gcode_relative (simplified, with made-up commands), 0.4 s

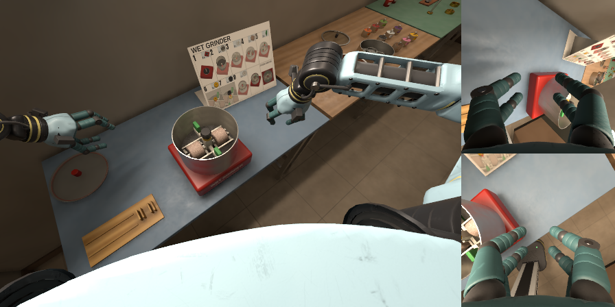R 448 -236 255, 30 0 -95, -16 -99 -5, 34, tips 18 -25 131, 19 25 131, -19 25 131, -19 -25 131. L 495 312 245, 41 -46 -78, 45 -64 62, 51, tips 18 34 131, 19 -34 131, -19 -34 131, -19 34 131. Base. Camera 118 -12 677, 48 -9 -88, -19 -98 0

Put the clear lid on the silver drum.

T1 G91 G1 X0.0 Y0.0 Z0.0 A0.0 B0.0 C0.0 S34.5
T2 G91 G1 X1.7 Y24.6 Z-16.5 A-6.4 B4.6 C16.5 S50.6
